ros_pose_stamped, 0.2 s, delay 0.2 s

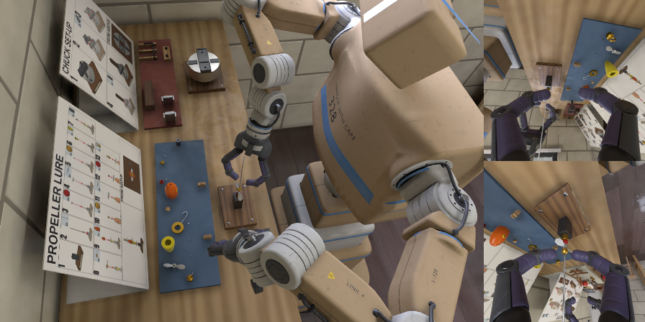R 354 40 114, 27 39 -88, -82 57 0, 21, tips 0 -19 130, 0 18 131. L 406 205 161, 6 -49 -87, 99 15 -1, 40, tips 0 28 130, 0 -28 131. Base. Camera 507 486 944, -17 -52 -84, -98 20 8
right_pose: {position: {x: 0.3542, y: 0.0396, z: 0.1145}, orientation: {x: -0.452, y: 0.858, z: 0.113, w: 0.215}}
right_gripper: {position: 0.0211}
right_thumb: {thumb_x: 0.0000, thumb_y: -0.0195, thumb_z: 0.1304}
right_index: {index_x: 0.0000, index_y: 0.0183, index_z: 0.1308}
left_pose: {position: {x: 0.4058, y: 0.2052, z: 0.1607}, orientation: {x: 0.630, y: 0.734, z: -0.171, w: 0.188}}
left_gripper: {position: 0.0397}
left_thumb: {thumb_x: 0.0000, thumb_y: 0.0284, thumb_z: 0.1300}
left_index: {index_x: 0.0000, index_y: -0.0279, index_z: 0.1306}
base: {forward: 0.0000, left: 0.0000, turn_left: 0.000}

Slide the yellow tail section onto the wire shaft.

right_pose: {position: {x: 0.3347, y: -0.0355, z: 0.1609}, orientation: {x: -0.513, y: 0.821, z: 0.136, w: 0.212}}
right_gripper: {position: 0.0203}
right_thumb: {thumb_x: 0.0000, thumb_y: -0.0189, thumb_z: 0.1304}
right_index: {index_x: 0.0000, index_y: 0.0184, index_z: 0.1309}
left_pose: {position: {x: 0.4818, y: 0.1758, z: 0.1155}, orientation: {x: 0.657, y: 0.711, z: -0.170, w: 0.184}}
left_thumb: {thumb_x: 0.0000, thumb_y: 0.0287, thumb_z: 0.1303}
left_index: {index_x: 0.0000, index_y: -0.0276, index_z: 0.1305}
base: {forward: 0.0000, left: -0.0002, turn_left: 0.000}
